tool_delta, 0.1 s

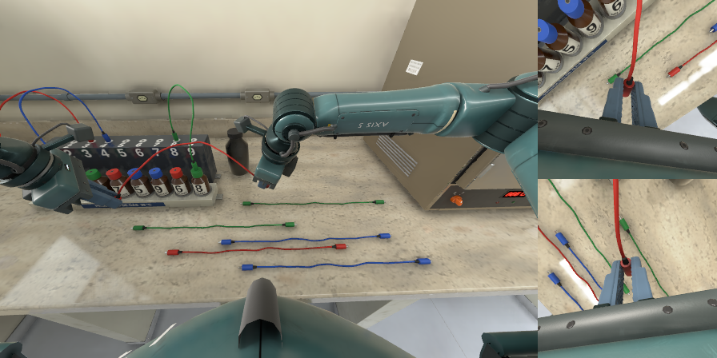R -12 299 334, -23 92 32, 32 -24 92, 12. L -344 294 266, 17 92 35, 65 16 -74, 12. Base. Camera 461, 0 66 75, 100 0 0

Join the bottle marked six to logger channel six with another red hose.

R566491509495520516489 L484448487504520488488 B500500500
